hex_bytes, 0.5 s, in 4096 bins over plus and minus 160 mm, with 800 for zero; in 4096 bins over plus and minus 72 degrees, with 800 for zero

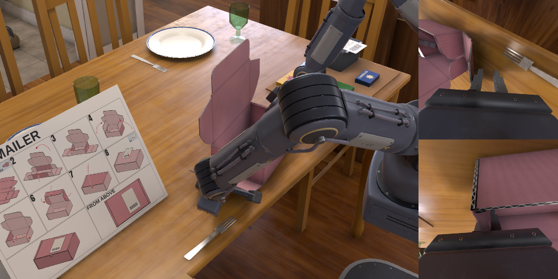R 163 918 1328, -44 86 25, -49 0 -87, 9. L 23 895 988, 5 79 62, -39 58 -71, 24. Base. Camera 941, 0 59 80, 100 0 0

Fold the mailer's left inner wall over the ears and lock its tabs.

800800800800800800FFF7E141D8C59427F57AD8A9800800800
